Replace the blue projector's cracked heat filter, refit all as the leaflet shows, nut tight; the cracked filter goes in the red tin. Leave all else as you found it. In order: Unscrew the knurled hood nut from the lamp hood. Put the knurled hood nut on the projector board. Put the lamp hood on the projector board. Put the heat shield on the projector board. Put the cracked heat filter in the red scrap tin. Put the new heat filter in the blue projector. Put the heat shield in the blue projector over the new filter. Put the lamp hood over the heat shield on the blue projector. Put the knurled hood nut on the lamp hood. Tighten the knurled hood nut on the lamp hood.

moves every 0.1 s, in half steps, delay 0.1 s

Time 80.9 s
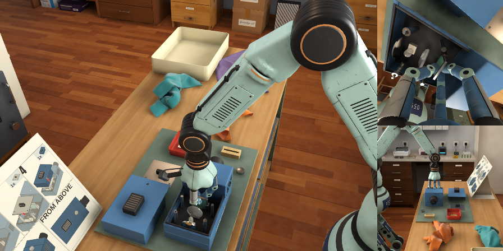C540 R504696408503600506537493593003t500489647i507506645m494506646e556567389

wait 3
Rt500506497i495496497m505495496
Rt500502499i498499499m502498499
Rt500499500i501500500m499500500
Rt500497500i503501500m497501500
Rt500495500i505502500m496502500
Ri504502500m496502500
Rm496502500
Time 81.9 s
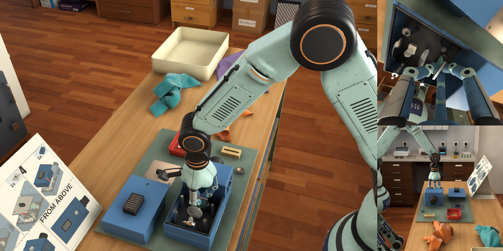C540 R504696408503600506537493593008t500486647i509507645m492507646e556567389

Ri502501501m496501501
Ri502500501
hold
Rm498500500
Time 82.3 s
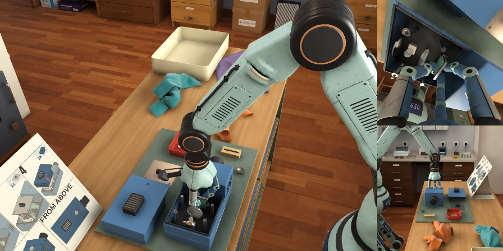C540 R504696408503600506537493593015t500483647i513508646m488508646e556567389

hold
hold
R500480502495500503500i501500500
R500460502489500506500
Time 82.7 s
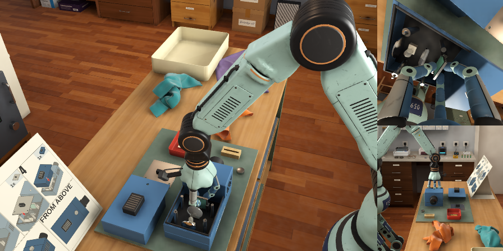C540 R504695408503600506537493593016t500483647i513508646m486508647e556567389

R502446502491500504500
R499440504494500501500t500495499i505503500m495503500
R482442524t500494499i506503500m494503500
R465454550498500500500
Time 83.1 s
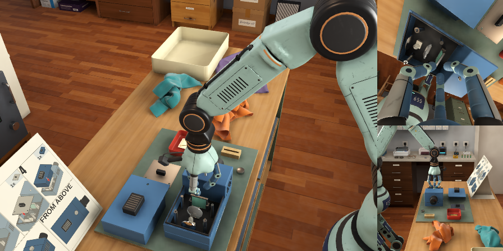C540 R504683409500600500537500593021t500481647i516509646m484509646e563563389

R450476569t500497500
R443494581
R439504583
R441504581
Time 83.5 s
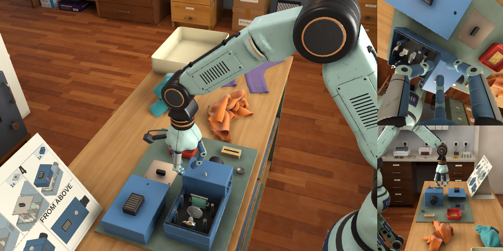C540 R493679425500600499537501593030t500477646i520511646m480511647e559567394

R441504583
R443510581
R445530574
R456552564
